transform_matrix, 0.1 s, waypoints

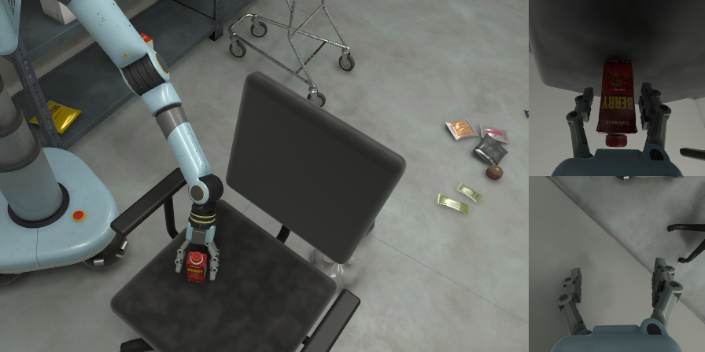R 506 -241 747, -5 0 -100, 0 100 0, 104. L 474 474 539, 55 -19 -81, 34 94 0, 74. Camera 954 409 1622, -56 23 -80, 24 96 12
right matrix: -0.999 0.000 -0.054 0.506 0.000 1.000 0.001 -0.241 0.054 0.001 -0.999 0.747; gripper: 0.104
left matrix: -0.765 0.341 0.546 0.474 0.280 0.940 -0.194 0.474 -0.580 0.005 -0.815 0.539; gripper: 0.074

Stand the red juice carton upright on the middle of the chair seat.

right matrix: -0.999 0.000 -0.054 0.505 0.000 1.000 0.001 -0.241 0.054 0.001 -0.999 0.747
left matrix: -0.766 0.339 0.546 0.473 0.280 0.941 -0.191 0.473 -0.578 0.007 -0.816 0.539; gripper: 0.041
